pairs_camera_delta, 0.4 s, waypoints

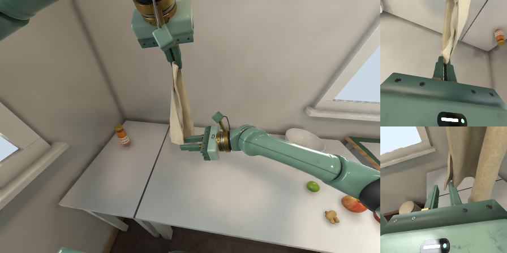R -18 61 447, -91 11 40, 23 -65 72, 24. L -37 -169 340, 14 29 95, -99 3 14, 4. Base. Head 8 42. Camera 660, 0 -74 -67

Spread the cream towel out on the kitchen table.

R: position x=-1 y=+0 z=+0 rotation rx=+0.2 ry=+0.3 rz=+0.0 | L: position x=+0 y=+0 z=-1 rotation rx=+0.2 ry=-0.3 rz=-0.7 grip=-4 | base forward=+0 left=+0 turn_left=+0.0 | head pan=+0.1 tilt=+0.0
